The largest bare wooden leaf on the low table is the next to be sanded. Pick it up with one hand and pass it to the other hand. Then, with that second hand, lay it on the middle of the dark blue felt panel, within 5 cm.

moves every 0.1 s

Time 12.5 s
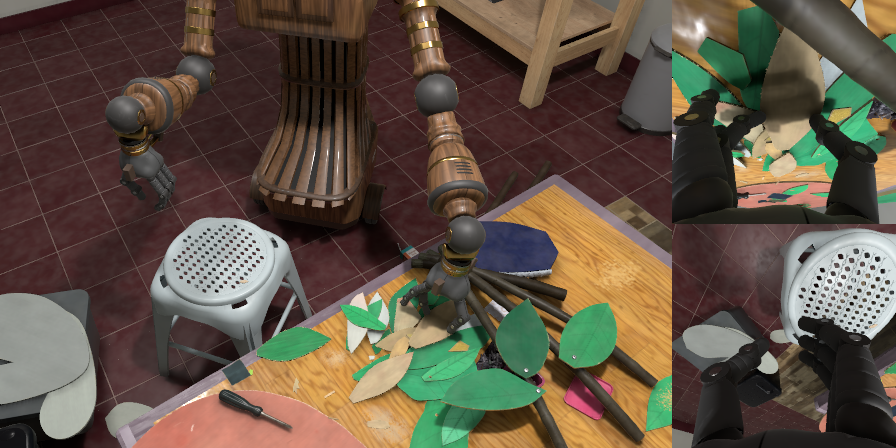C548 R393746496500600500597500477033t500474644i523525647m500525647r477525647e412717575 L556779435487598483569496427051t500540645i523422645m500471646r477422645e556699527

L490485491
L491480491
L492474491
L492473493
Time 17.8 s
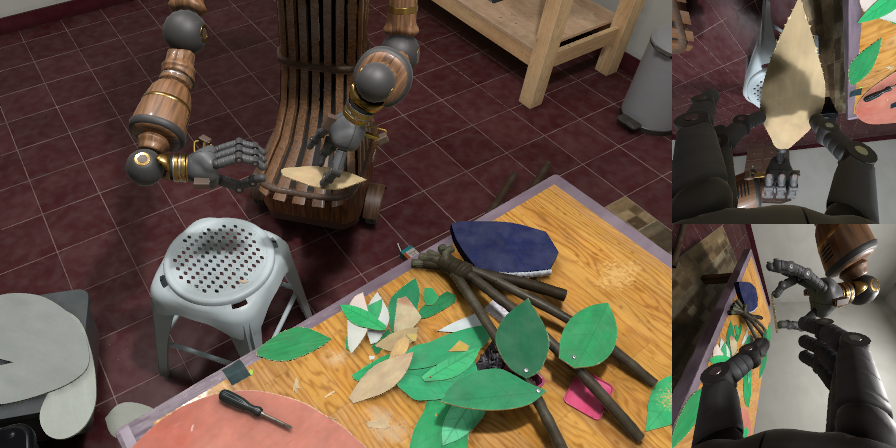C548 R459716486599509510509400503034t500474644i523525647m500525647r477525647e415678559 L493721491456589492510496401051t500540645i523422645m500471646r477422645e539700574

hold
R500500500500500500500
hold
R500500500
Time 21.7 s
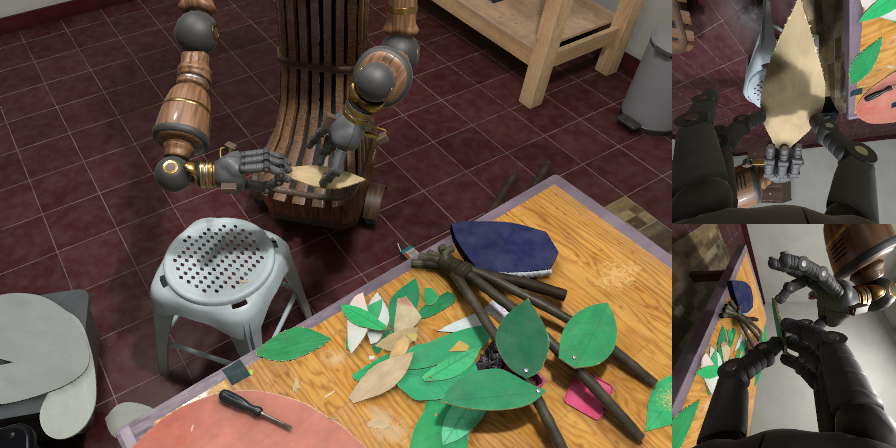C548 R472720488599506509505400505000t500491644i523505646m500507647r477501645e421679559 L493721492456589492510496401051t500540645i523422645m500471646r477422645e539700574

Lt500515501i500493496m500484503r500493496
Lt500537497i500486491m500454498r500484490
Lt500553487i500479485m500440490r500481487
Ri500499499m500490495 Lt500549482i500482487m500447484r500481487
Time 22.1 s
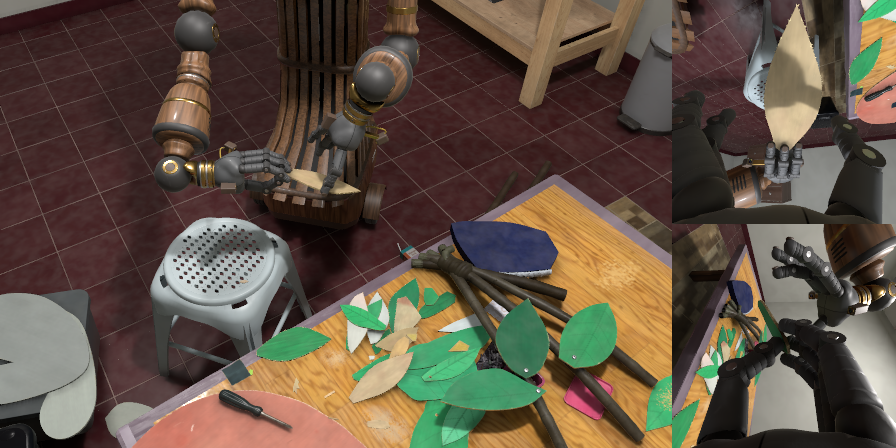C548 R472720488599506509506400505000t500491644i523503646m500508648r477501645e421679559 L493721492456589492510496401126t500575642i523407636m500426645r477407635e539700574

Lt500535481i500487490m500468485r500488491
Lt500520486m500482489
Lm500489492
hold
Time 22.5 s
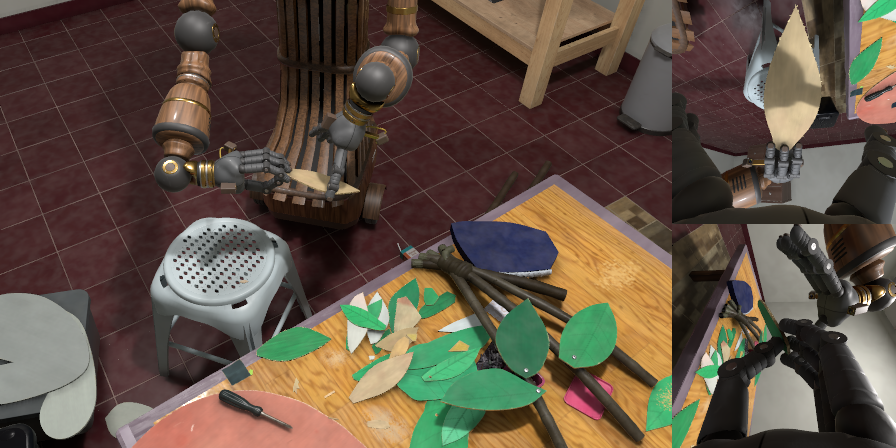C548 R472720488599506509506400505000t500491644i523504646m500508647r477501645e421679559 L493721492456589492510496401126t500600628i523399629m500400631r477398629e539700574

Lt500503497i500501500m500497498r500501500
L510496499500497500500i500501500
L527491496500493499500
L538491496501484498500i500498498
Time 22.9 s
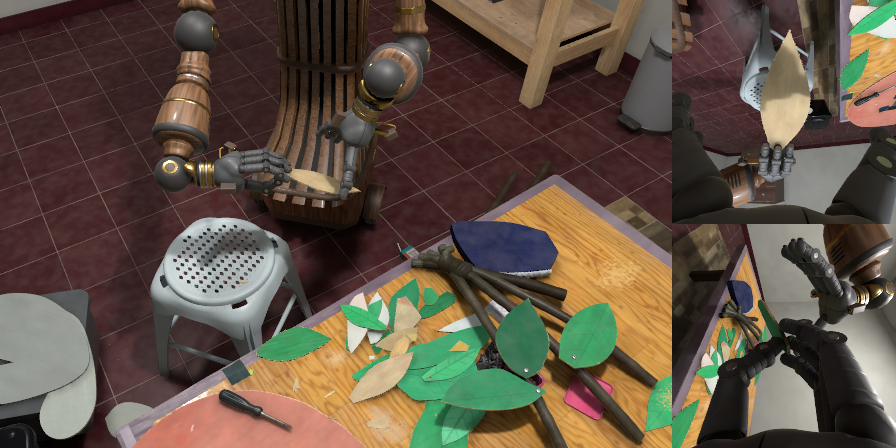C548 R472720488599506509505400505000t500491644i523504646m500508647r477501645e421679559 L501718490458590488518496402126t500602626i523402631m500398629r477401631e545700573

L540497498502473496500i500497498r500498499
L538504501503466495500
L537509502503464496500
L537512502504464496500
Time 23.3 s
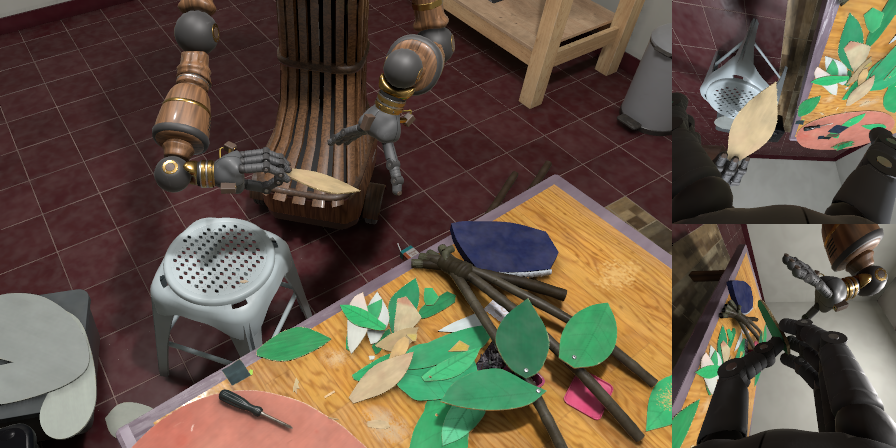C548 R472720488599506509505400505000t500491644i523504646m500508647r477501645e421679559 L518721490473593475563497423126t500602625i523399630m500398629r477398629e561698579

Rt500507497i500499500m500489495 L537513502504463496500
L536513502505463497500
L536513502505464498500
L537514502505464498500
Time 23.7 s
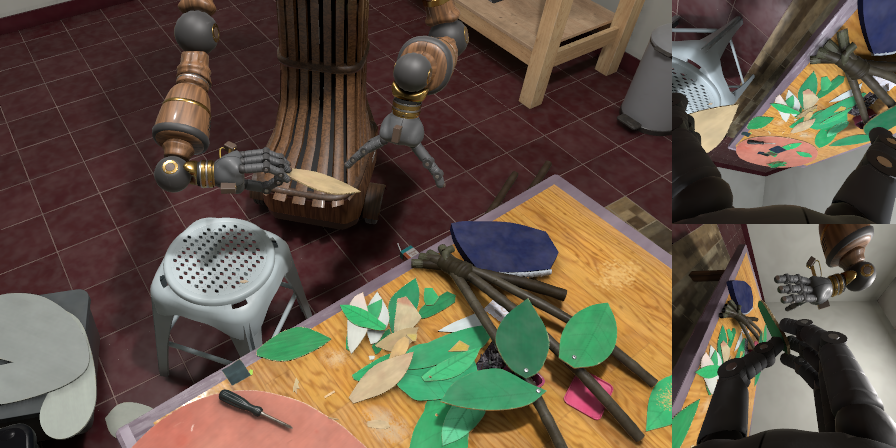C548 R472720488599506509505400505000t500491644i523504646m500508647r477501645e421679559 L534727491492596472594498467126t500602625i523399630m500398629r477399629e569696583

L537514501506463499500
L537514501506463500500
L537513501505464500500
L537513502505464501500
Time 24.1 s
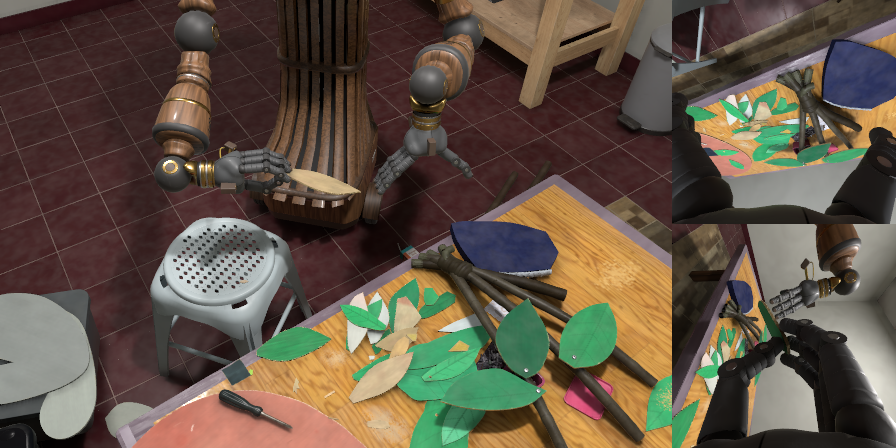C548 R472720488599506509506400505000t500491644i523504646m500508647r477501645e421679559 L551733491506598479598499521126t500602625i523399630m500398629r477399629e578692582

L537514502505464502500
L537514501505464503500
L537513501505463504500
L538513501504463504500
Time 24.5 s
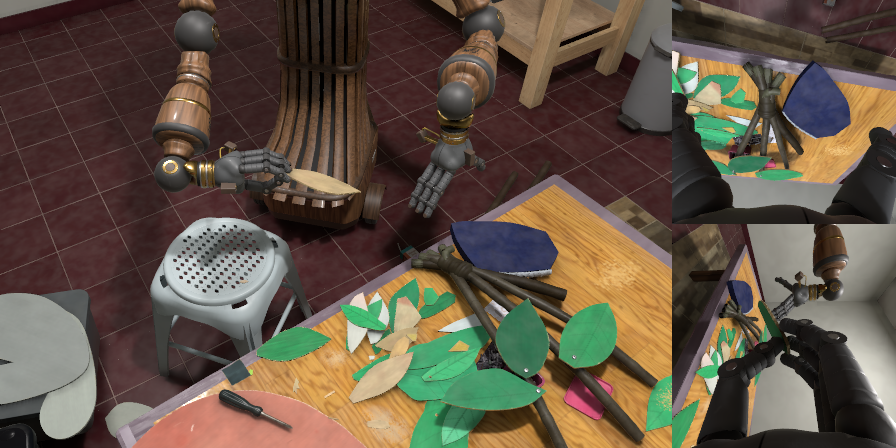C548 R472720488599506509506400505000t500491644i523504646m500508647r477501645e421679559 L567739492509599491572500570126t500602625i523399630m500398629r477399629e588685578

L539513501503464504500
L538513502503464505500
L538513502502464505500
Rt500506498m500488494 L540517502501465505500
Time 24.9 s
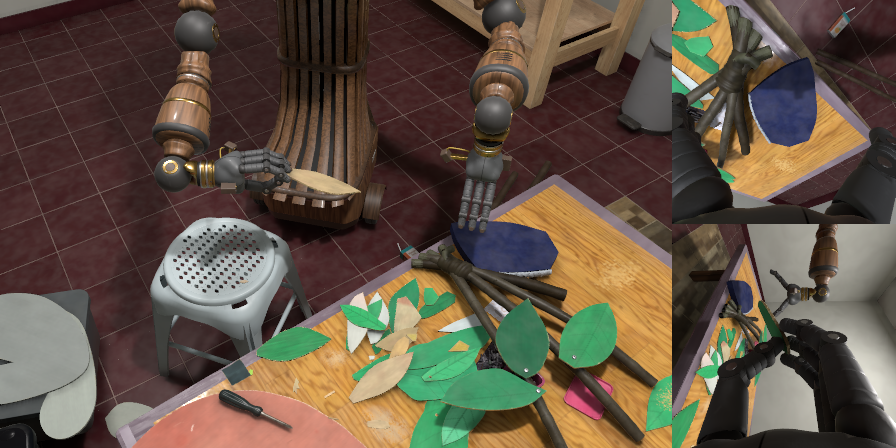C548 R472720488599506509506400505000t500491644i523504646m500508647r477501645e421679559 L584745493504600499525500597126t500602625i523399630m500398629r477399629e598677576

L543521502500466505500
L540526502500475504500
L532530501500488502500
L523530500
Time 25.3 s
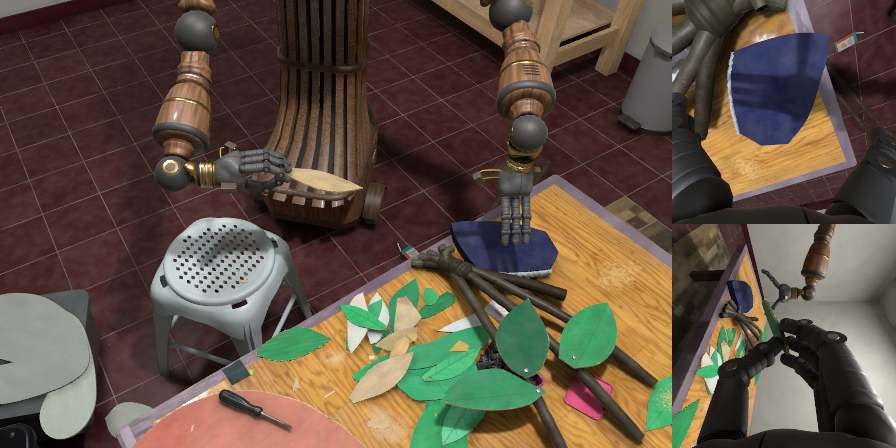C548 R472720488599506509506400505000t500491644i523504646m500507647r477501645e421679559 L600757493499600500494500600126t500602625i523399630m500398629r477399629e601673575

L517526500
L511518501500500499500
hold
hold
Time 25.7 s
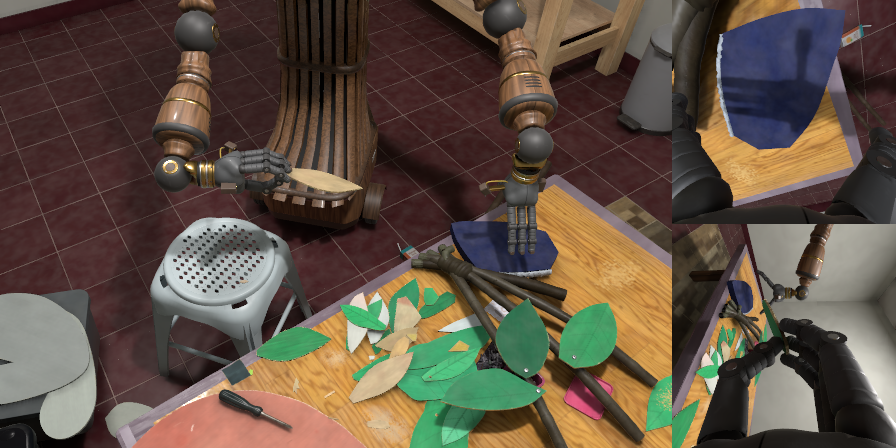C548 R472720488599506509506400505000t500491644i523504646m500507647r477501645e421679559 L604764493500600500494500600126t500602625i523399630m500398629r477399629e598676573

hold
hold
L506517500
L511532500499500500500
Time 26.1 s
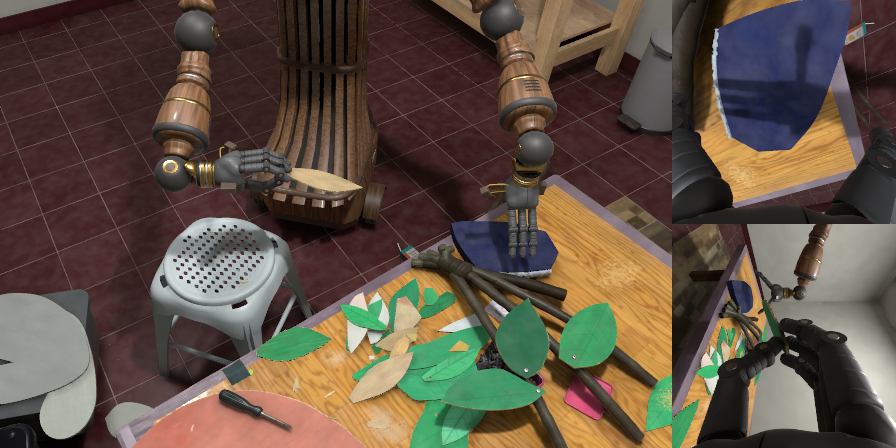C548 R472720488599506509506400505000t500491644i523504646m500507647r477501645e421679559 L606769493500600500494500600126t500602625i523399630m500398629r477399629e597677572

L508533497
L503525493
L500520492
L500517492
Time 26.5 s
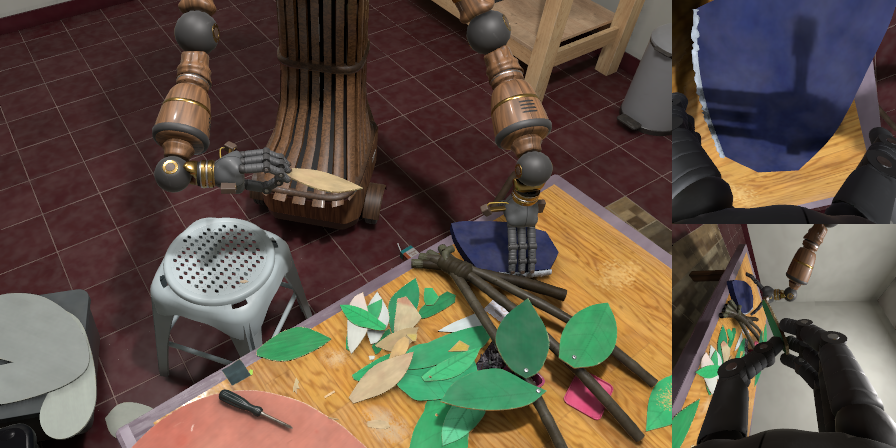C548 R472720488599506509506400505000t500491644i523504646m500507647r477501645e421679559 L607779490499600500494500600126t500602625i523399630m500398629r477399629e588681565

L501513493
L500509495
L500507496
L500505496
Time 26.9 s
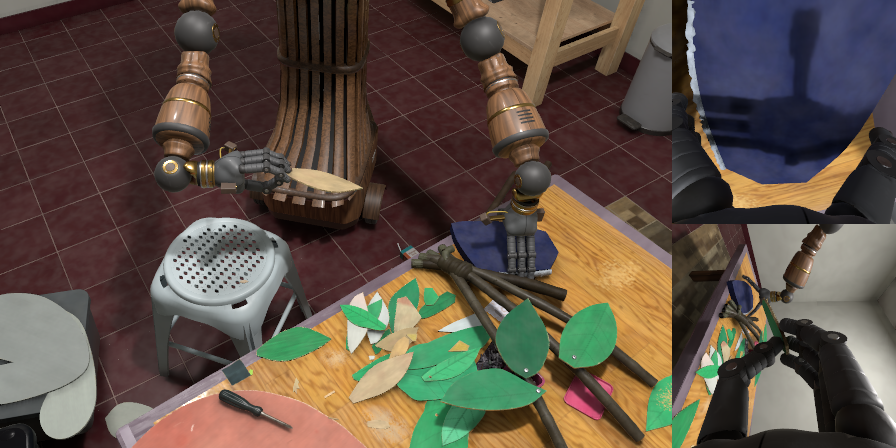C548 R472720488599506509506400505000t500491644i523504646m500507647r477501645e421679559 L607784488500600500495500600126t500602625i523399630m500398629r477399629e584682559

L500503497
hold
hold
L500499501
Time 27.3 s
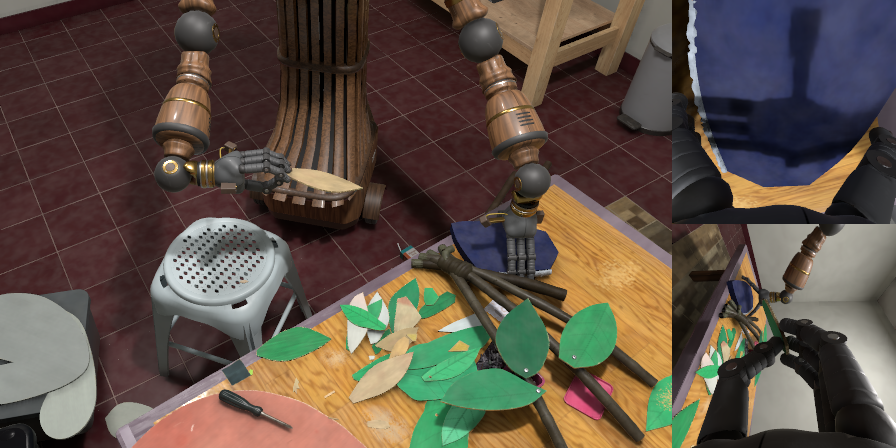C548 R472720488599506509506400505000t500491644i523504646m500507647r477501645e421679559 L607784487500600499495501600126t500602625i523399630m500398629r477399629e582682557

hold
hold
Lt500495504i500505503m500504502r500504502
Lt500488511i500513509m500513508r500512508
Lt500488510i500513508m500512507r500512507
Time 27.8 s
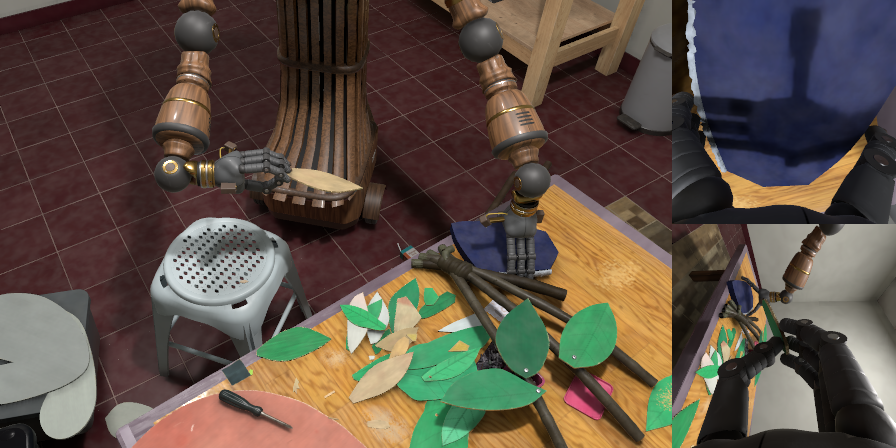C548 R472720488599506509506400505000t500491644i523504646m500507647r477501645e421679559 L607784488500600499495501600126t500597630i523406634m500406634r477405634e583682557

Lt500488510i500512508m500511507r500512508
Lt500497502i500496497m500498498r500497498
Ri500500501 Lt500491506i500498499m500499500r500499500
Lt500484509i500503501m500503502r500503502
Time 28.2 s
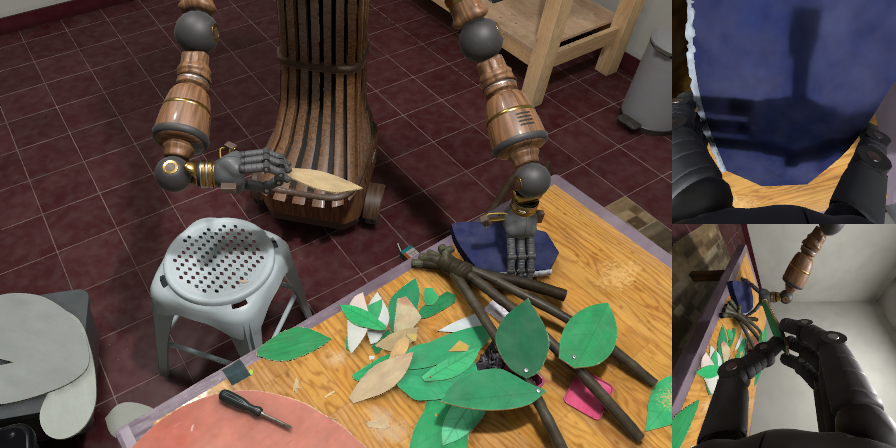C548 R472720488599506509506400505000t500491644i523505647m500507647r477501645e421679559 L607784488500600500494500600126t500593634i523406635m500406634r477405634e583682557

Lt500480510i500508504m500509505r500510505
Ri500498499 Lm500511506r500511506
Li500509505m500511506r500511506
Lm500511506
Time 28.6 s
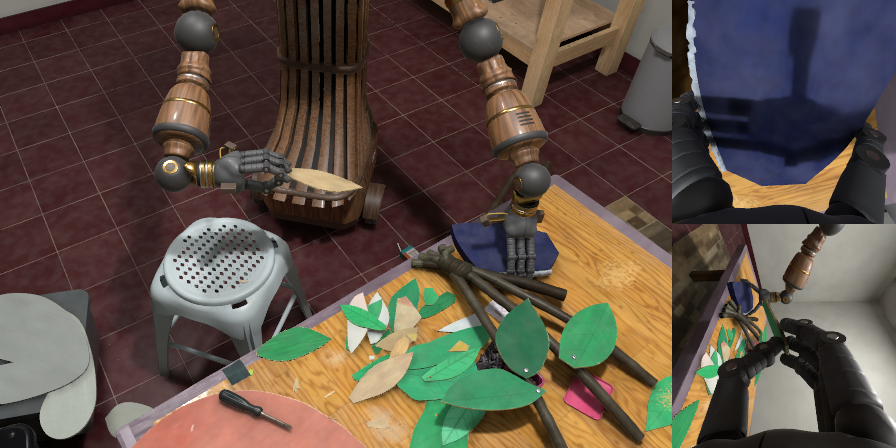C548 R472720488599506509506400505000t500491644i523505647m500507647r477501645e421679559 L607784488500600500495500600126t500588636i523409636m500409636r477408635e583682557

Lt500485508i500510505m500512506r500512506
hold
R499500501 L500499501t500485508m500512506r500512506
R495501502500503499500 L500492505
R490502504501505497500 L500484508
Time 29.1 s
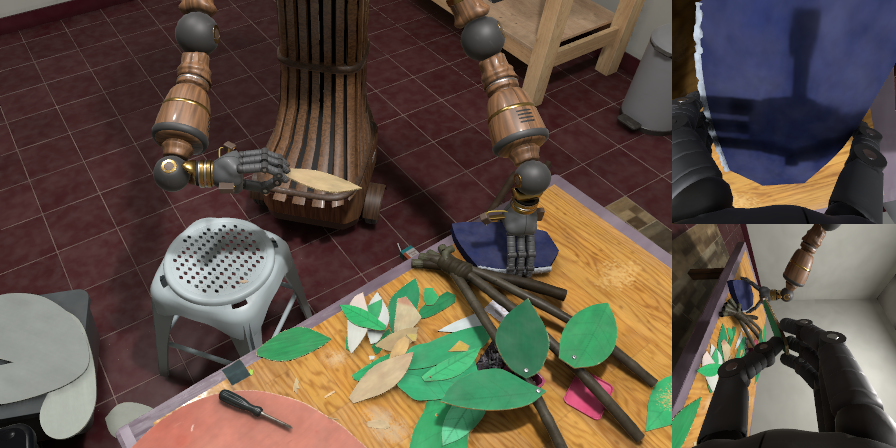C548 R470721488600505506505400505000t500491644i523505647m500507647r477501645e421680561 L607782489500600500494500600126t500585638i523413638m500413638r477412637e584682559

R487502507501506496500 L500477511t500486507i500508504m500510505r500511505
R486501507501506495500 L500472511
R485503507502507495500 L500464509t500487506i500507504m500510505r500511505
R484503506502508494500 L500457506
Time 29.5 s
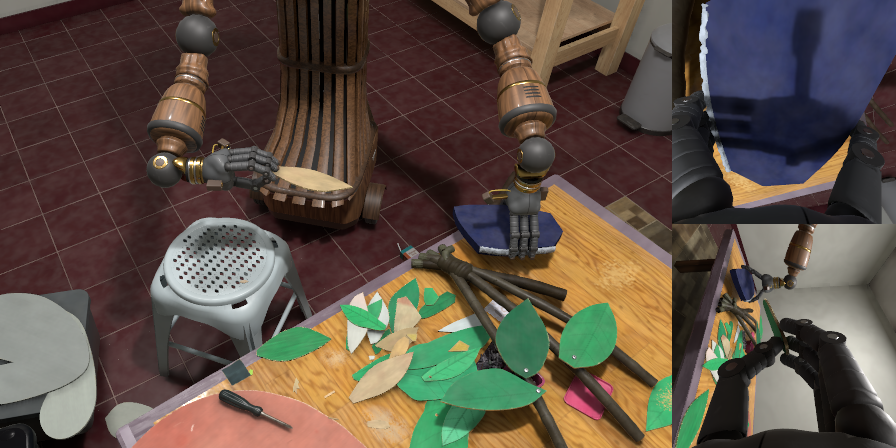C548 R464722491600498496498400502000t500491644i523505647m500507647r477501645e419686569 L607768493500600499495501600126t500583639i523416640m500416639r477414638e595678571

R484503507502508494500 L498452503t500487506i500506503m500509504r500511505
R483503507502508494500 L493451500501501500500
R483503507502508494500 L479461496501504501500
R483503507502508495500 L464474493500507501500i500505503m500508504r500510505
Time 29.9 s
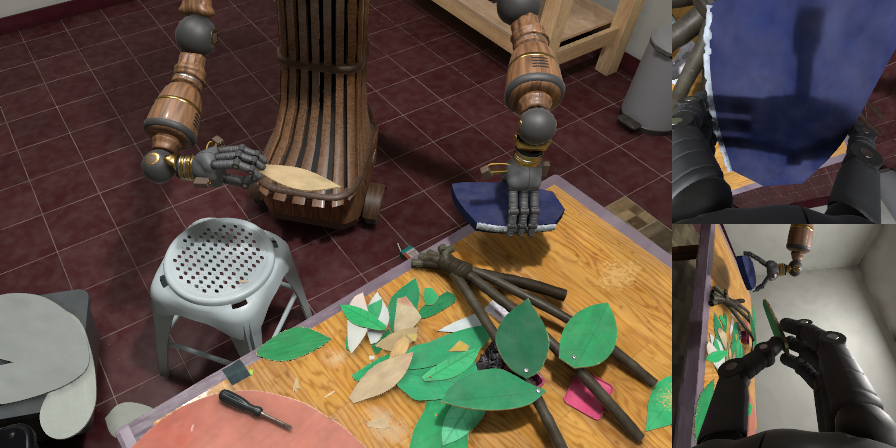C548 R457723494598490484490401500000t500491644i523505647m500507647r477501645e416691577 L601750492500600500499500600126t500581641i523418641m500418640r477416639e605669575

R484503507502508495500 L454485491500508501500
R484503507502508494500 L451491490500509501500t500489505i500505503m500508504r500510505
R483504507502509494500 L450493490500510501500t500488505i500505502m500508504r500511505
R484503507502508494500 L449493490501510501500t500488505i500505502r500511505
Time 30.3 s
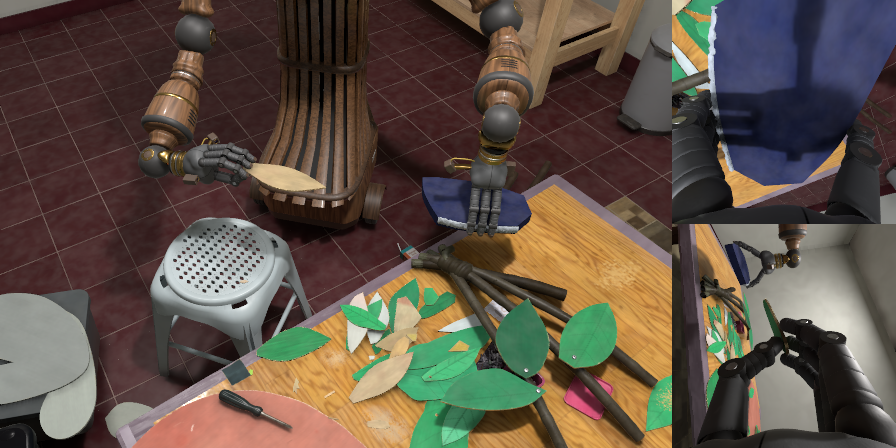C548 R449725496594483471482402499000t500491644i523504647m500507647r477501645e414695586 L579746488499600500513501599126t500580641i523421642m500420642r477419641e596678573

R486503507502507495500 L449493491501509501500t500488505i500505502m500508503r500511505
R487502506501506496500 L450494491500509501500t500488505m500508503
R489502505501506496500 L450494491500510501500t500488505r500511504
R490502504501505497500 L450493490500510501500t500487505i500505502m500508503r500511504
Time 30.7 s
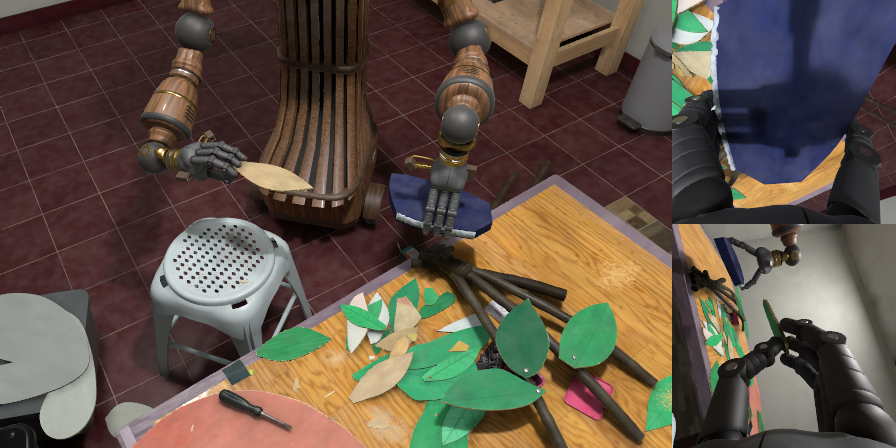C548 R444726499590478462476403499000t500491644i523504647m500507647r477501645e412697592 L557743484498600500527500596126t500578642i523423643m500422643r477421642e579688568

R494501503501503498500 L450493490500509501500t500482507i500510505m500513506r500517507
R498500501 L450494490500509501500m500513506
L449494491500510501500r500516507
L449493491501510501500t500482506i500508503m500512504r500516506
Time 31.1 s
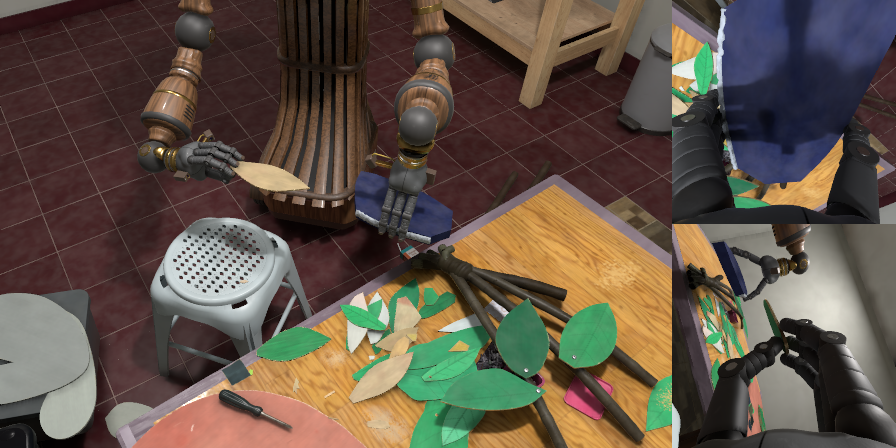C548 R443726499589477461475403499000t500491644i523504647m500507647r477501645e411698594 L535741480496600501541500591126t500577644i523427646m500426646r477424645e558695563

L450493490500509500500t500480506i500509503m500513504r500517506
L450493490500509500500
L450494491500508501500t500481505i500508503m500512504r500517505
L451494492500507501500
